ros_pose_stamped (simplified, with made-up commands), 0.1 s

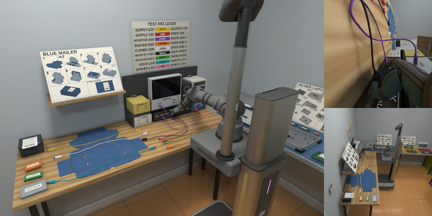R 645 -22 22, 57 4 -82, -7 100 0, 9, tips 17 24 90, 16 53 91, 5 38 53. Base. Camera -618 847 753, 79 -47 -40, -52 -86 -1
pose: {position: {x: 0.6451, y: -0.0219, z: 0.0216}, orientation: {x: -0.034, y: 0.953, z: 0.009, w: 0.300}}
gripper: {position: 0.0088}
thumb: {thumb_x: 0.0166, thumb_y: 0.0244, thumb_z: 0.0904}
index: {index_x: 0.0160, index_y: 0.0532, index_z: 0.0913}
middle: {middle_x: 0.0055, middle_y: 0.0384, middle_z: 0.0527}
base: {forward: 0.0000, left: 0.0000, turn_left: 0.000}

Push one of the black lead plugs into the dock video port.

pose: {position: {x: 0.6506, y: -0.0215, z: 0.0216}, orientation: {x: -0.035, y: 0.952, z: 0.010, w: 0.303}}
gripper: {position: 0.0000}
thumb: {thumb_x: 0.0167, thumb_y: 0.0454, thumb_z: 0.0793}
index: {index_x: 0.0186, index_y: 0.0351, index_z: 0.0797}
middle: {middle_x: 0.0055, middle_y: 0.0383, middle_z: 0.0528}
base: {forward: 0.0001, left: 0.0002, turn_left: 0.000}
